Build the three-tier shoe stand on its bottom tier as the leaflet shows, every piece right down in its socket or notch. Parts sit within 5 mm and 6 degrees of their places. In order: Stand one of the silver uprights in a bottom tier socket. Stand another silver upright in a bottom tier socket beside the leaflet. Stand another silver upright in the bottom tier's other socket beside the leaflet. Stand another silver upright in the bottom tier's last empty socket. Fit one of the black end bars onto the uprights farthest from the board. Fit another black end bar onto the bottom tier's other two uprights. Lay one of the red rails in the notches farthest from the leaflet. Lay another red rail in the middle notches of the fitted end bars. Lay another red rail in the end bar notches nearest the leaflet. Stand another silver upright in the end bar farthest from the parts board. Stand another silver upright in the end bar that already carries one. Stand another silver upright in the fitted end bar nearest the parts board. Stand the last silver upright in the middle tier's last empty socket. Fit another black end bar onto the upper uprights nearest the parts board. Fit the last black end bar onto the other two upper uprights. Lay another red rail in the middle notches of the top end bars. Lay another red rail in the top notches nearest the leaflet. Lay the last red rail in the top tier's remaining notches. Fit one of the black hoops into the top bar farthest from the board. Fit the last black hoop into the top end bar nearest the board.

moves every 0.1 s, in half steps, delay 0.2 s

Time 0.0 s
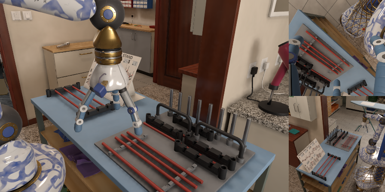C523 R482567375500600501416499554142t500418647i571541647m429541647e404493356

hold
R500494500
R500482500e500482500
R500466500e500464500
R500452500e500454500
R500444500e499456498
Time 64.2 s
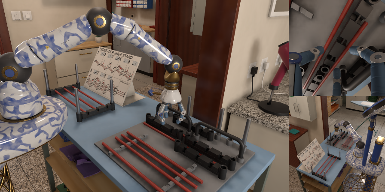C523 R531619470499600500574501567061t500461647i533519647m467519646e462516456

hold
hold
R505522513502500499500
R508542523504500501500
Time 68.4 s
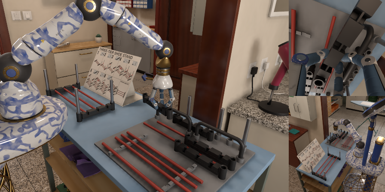C523 R520605481500600503587499549023t500474647i511512643m489512643e451503461

R410456563503528503500
R408460564501528504500
R408464564501528502500m506488494
R405466567501528502500
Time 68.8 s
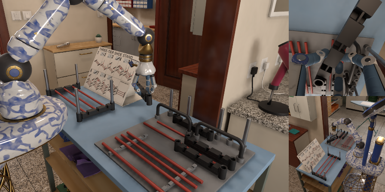C523 R501594494501600504596498529023t500474647i511512643m489512643e436491465

R405470567503528503500
R407474566503528503500
R407478566501528502500
R405480567501528502500
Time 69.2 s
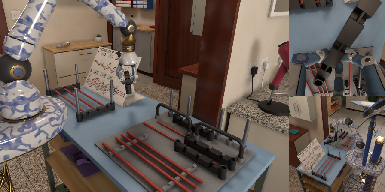C523 R481588508500600504600499509023t500474647i511512643m489512643e422483467

R403482568503528503500i493488494
R405484567503528503500
R403486568503528503500
R404488570501526502500
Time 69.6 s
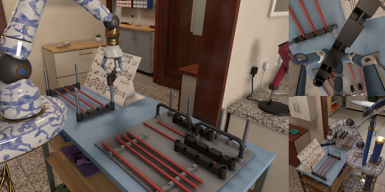C523 R461584521500600505599500489023t500474647i511512643m489512642e411480469

R403490568501526502500
R405492567503526503500
R403494568503528503500
R403496568503526503500
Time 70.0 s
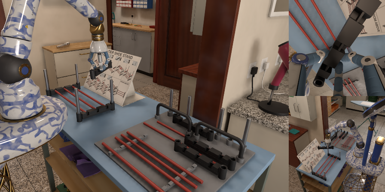C523 R441581535500600505595501469023t500474647i511512643m489512642e404479472

R402500566503526501500m505487495
R400500566503526501500
R400500566503526503500
R402500566503524503500i492490494m508490494
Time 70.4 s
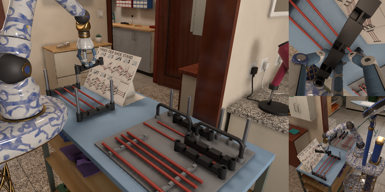C523 R420581549500600506588503452023t500474647i511512643m489512642e397481477

R402502564503522503500
R400506565503522501500
R400508565503522501500
R400508565503522501500
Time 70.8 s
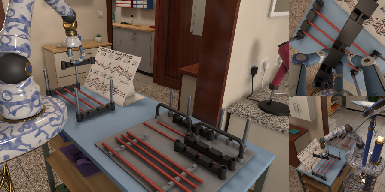C523 R399581562499600507577505437021t500474647i508512642m491512642e389485485

R404508559503514501500
R415508553503506501500
R435508539
R458508525
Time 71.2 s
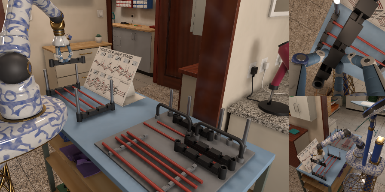C523 R379583575500600507568505427021t500474647i508512642m491512642e380494494

R481504511
hold
R500500500
hold
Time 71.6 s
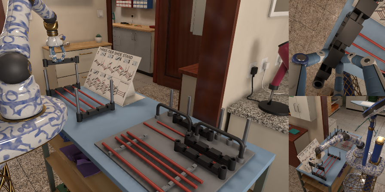C523 R369584581500600508567506426021t500474647i508512642m491512642e375499499

hold
R498498494502500499500
R495498491506500498500
R492498490505500496500
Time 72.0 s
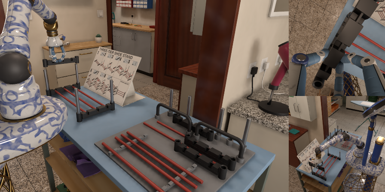C523 R368584582499600508567506426021t500474647i508512642m491512642e375499499

R492498490505498496500
R494500489505498496500
R497502492
R499506496
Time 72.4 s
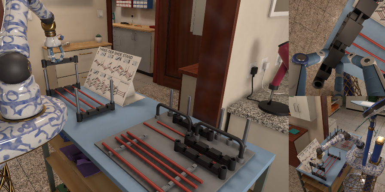C523 R367584580501599511567507427021t500474647i508512642m491512642e374497496

R500512500
R500512500
R500510500
R500510500
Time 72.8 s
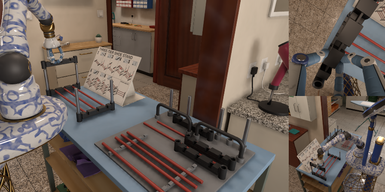C523 R367586579502599512568508427021t500474647i508512642m491512642e373496495

R500510500
R499510498
R499510498
R500512500
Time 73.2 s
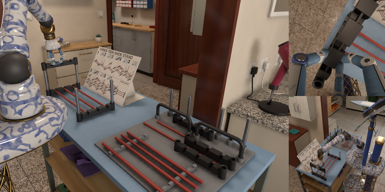C523 R367588579502599512568508427021t500474647i508512642m491512642e373497496

R502512499
R502512499
R499508498
R500504500
